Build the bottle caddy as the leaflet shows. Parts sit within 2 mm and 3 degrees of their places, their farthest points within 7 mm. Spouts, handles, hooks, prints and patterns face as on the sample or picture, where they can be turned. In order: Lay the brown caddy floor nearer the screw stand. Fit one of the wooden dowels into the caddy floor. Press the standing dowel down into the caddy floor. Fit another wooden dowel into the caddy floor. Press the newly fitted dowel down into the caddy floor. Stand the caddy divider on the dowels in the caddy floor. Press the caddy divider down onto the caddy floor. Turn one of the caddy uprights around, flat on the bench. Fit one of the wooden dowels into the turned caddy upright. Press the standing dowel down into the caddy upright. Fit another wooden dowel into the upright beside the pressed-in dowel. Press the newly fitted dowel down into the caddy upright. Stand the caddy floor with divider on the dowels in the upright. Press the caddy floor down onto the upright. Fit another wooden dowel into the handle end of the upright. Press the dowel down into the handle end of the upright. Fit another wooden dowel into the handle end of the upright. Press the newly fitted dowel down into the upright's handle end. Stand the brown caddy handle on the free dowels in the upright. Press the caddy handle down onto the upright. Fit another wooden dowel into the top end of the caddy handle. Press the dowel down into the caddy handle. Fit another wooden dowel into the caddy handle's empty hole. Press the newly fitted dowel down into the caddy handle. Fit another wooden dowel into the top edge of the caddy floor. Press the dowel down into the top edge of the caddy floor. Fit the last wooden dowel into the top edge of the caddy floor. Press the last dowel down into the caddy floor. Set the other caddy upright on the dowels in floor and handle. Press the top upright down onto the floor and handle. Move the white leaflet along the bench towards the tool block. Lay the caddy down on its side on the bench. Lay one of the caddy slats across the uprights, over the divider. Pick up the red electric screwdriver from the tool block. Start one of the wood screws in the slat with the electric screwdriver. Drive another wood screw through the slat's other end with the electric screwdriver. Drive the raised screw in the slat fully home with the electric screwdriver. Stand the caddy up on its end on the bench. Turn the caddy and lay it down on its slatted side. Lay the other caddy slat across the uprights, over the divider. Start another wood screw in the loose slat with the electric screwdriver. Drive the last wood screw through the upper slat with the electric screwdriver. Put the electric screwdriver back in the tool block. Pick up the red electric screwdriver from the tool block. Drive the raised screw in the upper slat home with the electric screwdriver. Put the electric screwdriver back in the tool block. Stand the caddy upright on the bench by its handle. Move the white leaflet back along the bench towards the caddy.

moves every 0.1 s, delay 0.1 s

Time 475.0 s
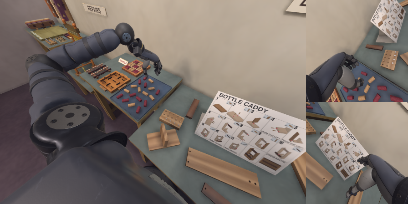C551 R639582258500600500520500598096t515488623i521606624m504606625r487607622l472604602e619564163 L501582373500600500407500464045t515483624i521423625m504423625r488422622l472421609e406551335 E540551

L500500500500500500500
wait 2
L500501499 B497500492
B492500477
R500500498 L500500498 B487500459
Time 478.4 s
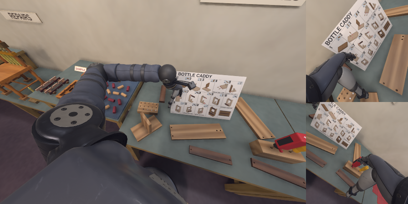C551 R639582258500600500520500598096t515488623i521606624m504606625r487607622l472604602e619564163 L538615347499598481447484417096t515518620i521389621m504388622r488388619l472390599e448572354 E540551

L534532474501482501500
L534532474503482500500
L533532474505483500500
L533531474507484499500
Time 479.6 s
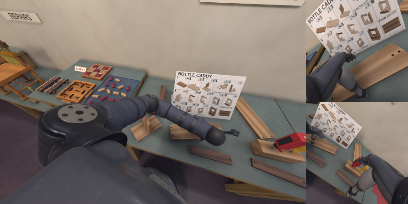C551 R639582258500600500520500598096t515488623i521606624m504606625r487607622l472604602e619564163 L573648321508599507503507400096t515518620i521389621m504388622r488388619l472390599e499598332 E540551

hold
hold
hold
L500504501
L500508502
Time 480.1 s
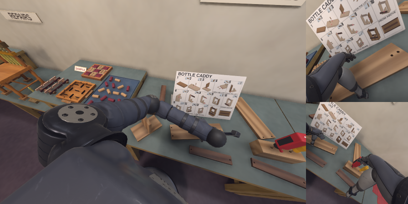C551 R639582258500600500520500598096t515488623i521606624m504606625r487607622l472604602e619564163 L573648321509599507502506400096t515518620i521389621m504388622r488388619l472390599e499598332 E540551

L500511503
L500513503500499501500e500501499
L500514502
L500512500
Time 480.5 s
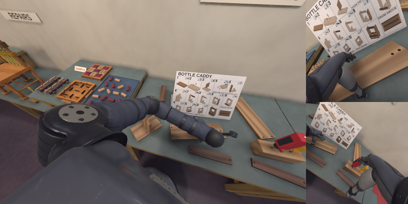C551 R639581258500600500520500598096t515488623i521606624m504606625r487607622l472604602e619564163 L573653322508599506503506400096t515518620i521389621m504388622r488388619l472390599e499599331 E540551

L499510500
L500507500
L500504500
hold
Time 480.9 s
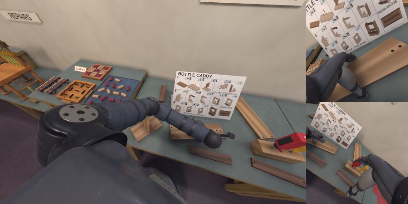C551 R639581258500600500520500598096t515488623i521606624m504606625r487607622l472604602e619564163 L573657322508599507503506400096t515518620i521389621m504388622r488388619l472390599e499601330 E540551

hold
Lt500492504i500508504m500509503r500509503l500510506
Lt500488504i500511504m500512503r500513503l500513508
Lt500488503i500512503m500512502l500510506
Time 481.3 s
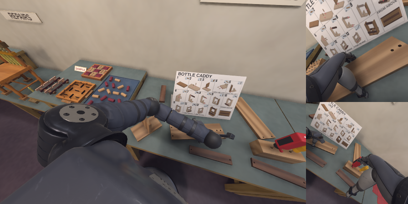C551 R639581258500600500520500598096t515488623i521606624m504606625r487607622l472604602e619564163 L573657322508599507503506400096t515513623i521394624m504395625r488395621l472398604e499601330 E540551

Lt500490502i500499500r500503500l500505503
Lt500497501i500505502m500501501r500501500
Lt500482504i500513503m500504501r500503501
Lt501468503i499522503m500509501r500506501
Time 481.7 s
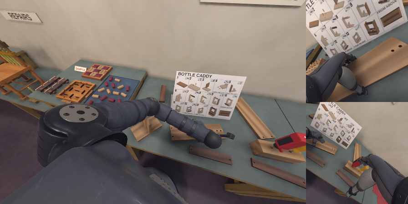C551 R639582258500600500520500598096t515488623i521606624m504606625r487607622l472604602e619564163 L573657322508599506503506400096t515511623i521398625m504399626r488399621l472403606e499601330 E540551

Lt501461502i499522502m500511500
Lt501460503i499522502m500514500l500501500
Lt501458503i500525501r500505501l501504502
hold
hold
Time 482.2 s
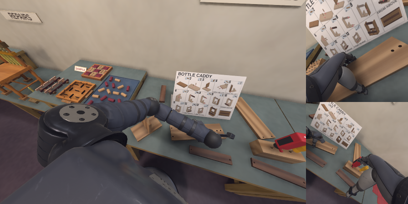C551 R639581258500600500520500598096t515488623i521606624m504606625r487607622l472604602e619564163 L573657322508600506503506400095t516510624i521400625m504400625r487399622l472406608e499600330 E540551

L500498500
L500495500
L500488500501501499500
L500481500500502499500
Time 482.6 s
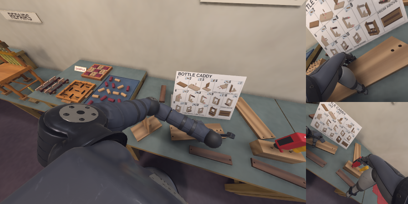C551 R639582258500600500520500598096t515488623i521606624m504606625r487607622l472604602e619564163 L573655322508599506502506400095t516510624i521400625m504400625r487399622l473407608e498600330 E540551

L500477499500505500500
L500476499500508501500e499486511
L500478500499512502500t499458503r501505501e496485514
L500483500499516502500e493486515
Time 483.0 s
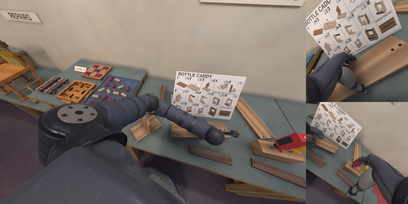C551 R639582258500600500520500598096t515488623i521606624m504606625r487607622l472604602e619564163 L573646322507600504491505401095t516510624i521400625m504400625r487399622l473407608e497595335 E540551

L500485499499518502500e491487515
L499485498498518502500e490486514
L499485498498518502500e489487513
L499486498498519502500e489486513
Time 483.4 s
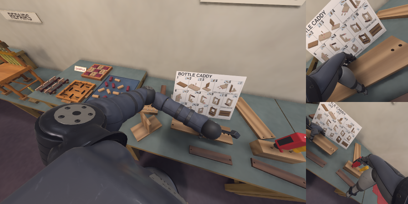C551 R639582258500600500520500598096t515488623i521606624m504606625r487607622l472604602e619564163 L573640321505600501465502406095t515510624i521400625m504400625r488399622l473407608e493590341 E540551

L499486498498519502500e489486513
L499487498498518501500e488487512
L499487497498518500500e487488511
L499488497498519500500e487488510
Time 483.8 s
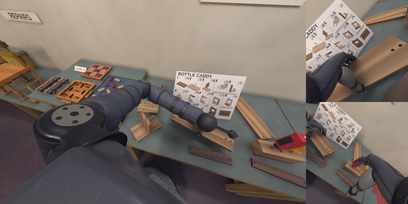C551 R639582258500600500520500598096t515488623i521606624m504606625r487607622l472604602e619564163 L572635320503600497440499420095t515510624i521400625m504400625r488399622l473407608e488584346 E540551

L499488498498519500500e486488510
L498489499498518500500e486488509
L498490499498518500500e486488509
L498491499498518499500e486489508
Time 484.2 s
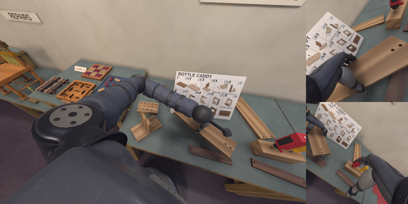C551 R639582258500600500520500598096t515488623i521606624m504606625r487607622l472604602e619564163 L572631319501600494420497439095t515510624i521400625m504400625r488399622l473407608e482579350 E540551

L497492499499518499500e486490507
L497492500499518499500e486489507
L498493500499519499500
L498494500499519499500
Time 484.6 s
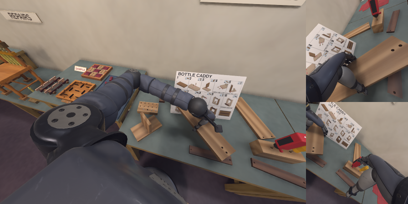C551 R639581258500600500520500598096t515488623i521606624m504606625r487607622l472604602e619564163 L571629319500600492407497464095t515510624i521400625m504400625r488399622l473407608e476575353 E540551

L498494500499518499500
L497494501499518499500
L497495501499519499500
L498496501500519500500
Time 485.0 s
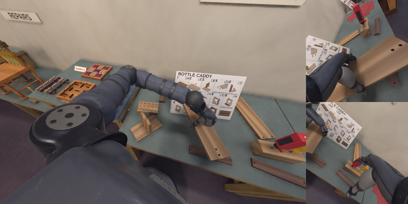C551 R639581258500600500520500598096t515488623i521606624m504606625r487607622l472604602e619564163 L570627319499600491400498491095t515510624i521400625m504400625r488399622l473407608e472571354 E540551

L498496500500518500500
L499496501500518500500e501490502
L498497501500519500500e501490502
L499497501500519500500
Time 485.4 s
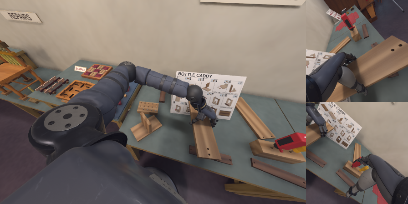C551 R639582258500600500520500598096t515488623i521606624m504606625r487607622l472604602e619564163 L569626319496600491402498518095t515510624i521400625m504400625r488399622l473407608e472568355 E540551

L498499500500519501500
L499500500500519501500
L499501501500519501500
L499501501500518501500
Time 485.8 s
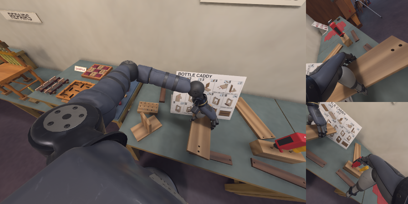C551 R639582258500600500520500598096t515488623i521606624m504606625r487607622l472604602e619564163 L569626320493599493411497545095t515510624i521400625m504400625r488399622l473407608e475568355 E540551

L498503501500518500500
L498505500499519500500
L499507501499519500500
L499510502499519500500
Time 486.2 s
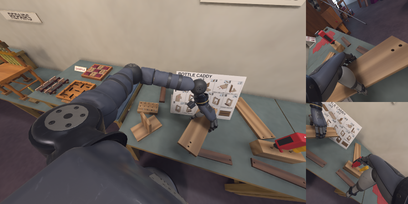C551 R639582258500600500520500598096t515488623i521606624m504606625r487607622l472604602e619564163 L568629320491599494426497567095t515510624i521400625m504400625r488399622l473407608e479571353 E540551

L499513502498519500500e513509494
L498516502498518499500e514509494
L498519502498518498500e513511493
L498521502498518498500t501458503i499525502r500505501e514513491
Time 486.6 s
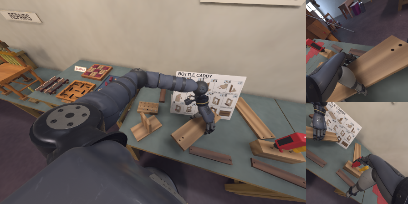C551 R639582258500600500520500598096t515488623i521606624m504606625r487607622l472604602e619564163 L568636321490599493447501585095t515510624i521400625m504400625r488399622l473407608e485576350 E540551

L498524502498518498500e515513490
L498525501498517497500
L499524500499514497500
L500521501499510498500
